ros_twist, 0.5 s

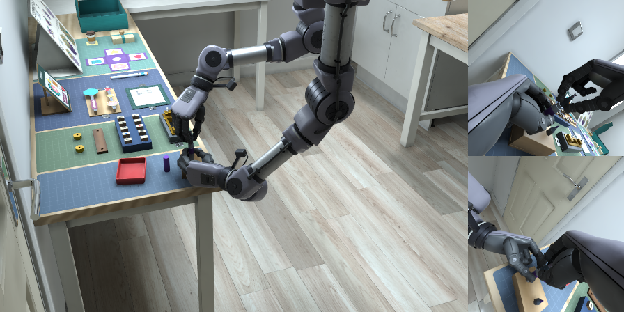R 295 -80 119, 1 0 -100, 79 61 0, 5, tips 15 38 124, 21 58 125, 5 57 125, -11 40 64, -27 37 58. L 298 -77 75, 14 -99 0, -99 -14 0, 10, tips 15 -34 124, 21 -59 125, 5 -59 125, -12 -43 55, -28 -40 51. Base. Camera 444 1184 854, -18 -83 -53, -98 21 1

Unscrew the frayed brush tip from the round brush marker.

right_twist: {linear: {x: 0.000, y: -0.008, z: 0.001}, angular: {x: -0.01, y: 0.00, z: 1.89}}
right_gripper: {position: 0.000}
right_thumb: {thumb_x: 0.000, thumb_y: 0.003, thumb_z: -0.001}
right_index: {index_x: -0.001, index_y: -0.004, index_z: -0.001}
right_middle: {middle_x: 0.000, middle_y: -0.002, middle_z: 0.000}
right_ring: {ring_x: 0.000, ring_y: 0.001, ring_z: -0.009}
right_little: {little_x: 0.000, little_y: 0.000, little_z: -0.005}
left_twist: {linear: {x: 0.000, y: 0.000, z: 0.000}, angular: {x: 0.00, y: 0.00, z: 0.00}}
left_gripper: {position: 0.000}
left_thumb: {thumb_x: 0.000, thumb_y: 0.000, thumb_z: 0.000}
left_index: {index_x: 0.000, index_y: 0.000, index_z: 0.000}
left_middle: {middle_x: 0.000, middle_y: 0.000, middle_z: 0.000}
left_ring: {ring_x: 0.000, ring_y: 0.000, ring_z: 0.000}
left_little: {little_x: 0.000, little_y: 0.000, little_z: 0.000}
cmd_vel: {linear: {x: 0.000, y: 0.000}, angular: {z: 0.000}}
